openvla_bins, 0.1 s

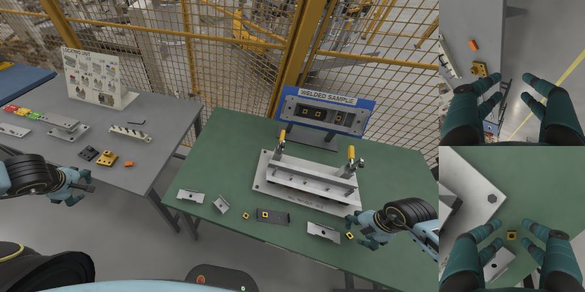R 481 295 593, 10 60 80, 37 72 -59, 31, tips 19 -24 131, 19 24 131, -19 24 131, -19 -24 131. L -456 134 556, -26 34 90, -19 90 -39, 32, tips 19 24 131, 19 -24 131, -19 -24 131, -19 24 131. Base. Camera 1505, 0 -63 -77

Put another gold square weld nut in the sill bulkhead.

128 131 131 128 128 128 71 128 128 128 128 128 128 128 128 128 128 128 128 128 128 128 128 128 128 73 128 128 128 128 128 128 128 128 128 128 128 128 128 128 128
